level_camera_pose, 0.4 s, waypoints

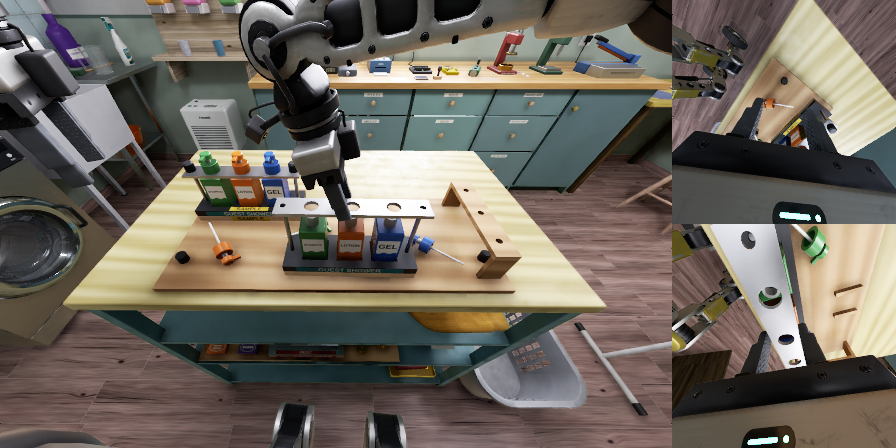R 12 228 269, 29 96 -1, 6 -1 100, 39. L -325 152 257, -1 100 0, -42 -1 91, 56. Base. Head 5 46. Camera 396, 0 72 70, 100 0 0
R503557317529596499506499600039 L419538314499600500458499591056 B500500500 E500500

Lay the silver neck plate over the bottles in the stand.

R503561317529596499506499600030
